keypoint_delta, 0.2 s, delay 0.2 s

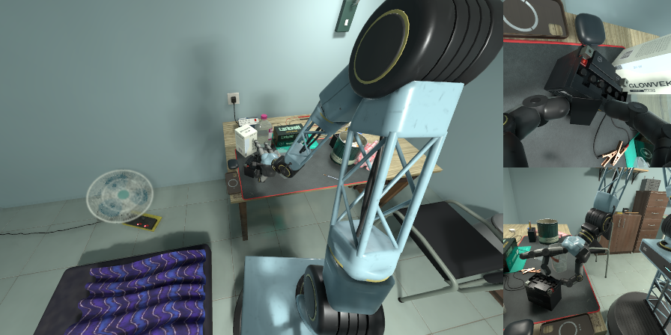R 34 671 614, -44 68 59, 9 -62 78, 40, tips 0 -33 158, 30 125 157, 0 30 160, -30 125 157. Base. Head 2 48. Camera 1498, 0 74 67, 100 0 0

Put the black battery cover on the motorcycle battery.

R500500500501492510499508490t500508500i500500500m500495500r500500500 B500500500 E500500
